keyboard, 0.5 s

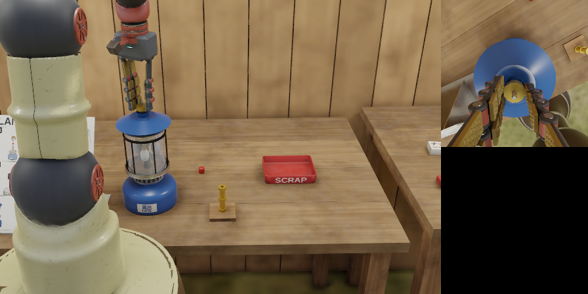R -205 526 1206, 0 100 1, 89 0 -45, 28. Base. Camera 825, -1 48 88, 100 1 0

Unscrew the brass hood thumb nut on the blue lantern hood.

> r1 w1 q59 x9
